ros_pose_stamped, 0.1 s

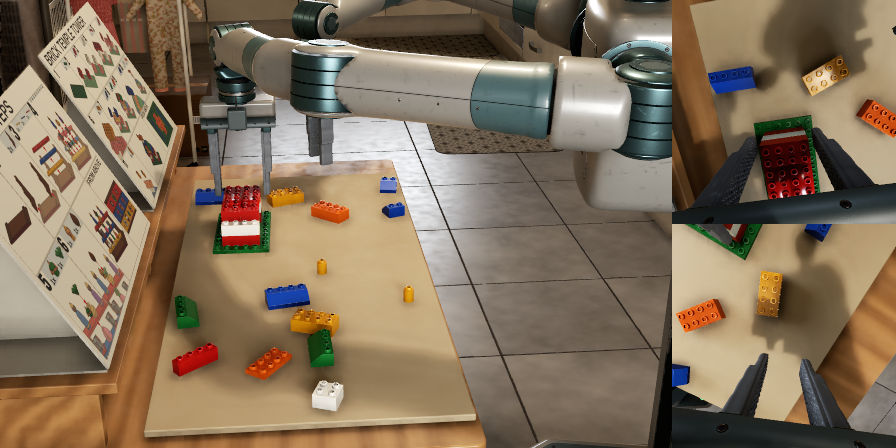R 589 -268 83, -1 0 -100, 54 -84 -1, 43. L 703 -99 76, 0 0 -100, -98 -19 0, 75. Base. Camera 289 1445 711, 14 -90 -41, -99 -15 -2
right_pose: {position: {x: 0.5886, y: -0.2677, z: 0.0825}, orientation: {x: -0.960, y: -0.282, z: 0.004, w: 0.002}}
right_gripper: {position: 0.0435}
left_pose: {position: {x: 0.7027, y: -0.0989, z: 0.0758}, orientation: {x: 0.772, y: -0.635, z: 0.000, w: 0.001}}
left_gripper: {position: 0.0753}
base: {forward: 0.0000, left: 0.0000, turn_left: 0.000}

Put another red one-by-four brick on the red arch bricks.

right_pose: {position: {x: 0.5887, y: -0.2678, z: 0.0822}, orientation: {x: -0.960, y: -0.282, z: 0.004, w: 0.002}}
left_pose: {position: {x: 0.7028, y: -0.0963, z: 0.0933}, orientation: {x: 0.774, y: -0.634, z: 0.000, w: 0.001}}
base: {forward: -0.0001, left: 0.0000, turn_left: 0.000}
